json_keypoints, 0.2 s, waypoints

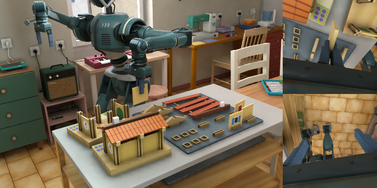R 350 -225 355, 0 0 -100, 0 -100 0, 110. L 347 510 223, 0 0 -100, -15 -99 0, 5. Base. Camera 1275 1344 718, -69 -62 -38, -65 76 -4
{"right": {"points": [350.2, -224.8, 475.5, 350.2, -159.8, 355.4, 350.3, -289.8, 355.5]}, "left": {"points": [347.3, 510.2, 343.3, 345.0, 498.1, 223.3, 348.7, 522.9, 223.3]}, "base": [0.0, 0.0, 0.000]}

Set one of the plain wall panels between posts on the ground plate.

{"right": {"points": [350.4, -224.9, 475.4, 350.4, -159.8, 355.4, 350.4, -289.8, 355.4]}, "left": {"points": [391.5, 477.1, 350.3, 389.8, 467.2, 230.3, 392.6, 487.0, 230.3]}, "base": [-0.1, 0.0, 0.000]}
